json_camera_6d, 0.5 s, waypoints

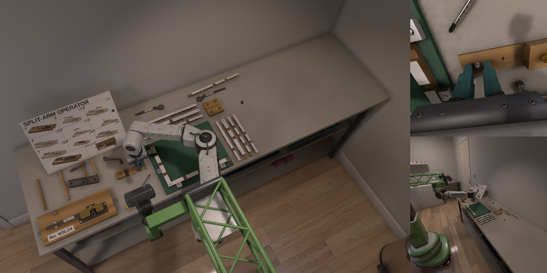R -331 138 1742, -4 51 86, -90 36 -25, 20. Base. Camera 2460, 4 -50 -86
{"arm": {"position": [-0.331, 0.138, 1.742], "rotation": [0.439, 0.782, -0.443, -0.898, 0.362, -0.251], "gripper": 0.020}, "base": [0.000, 0.000, 0.000]}

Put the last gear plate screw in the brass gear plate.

{"arm": {"position": [-0.330, 0.138, 1.742], "rotation": [0.436, 0.785, -0.441, -0.899, 0.359, -0.249], "gripper": 0.000}, "base": [0.000, 0.000, 0.000]}
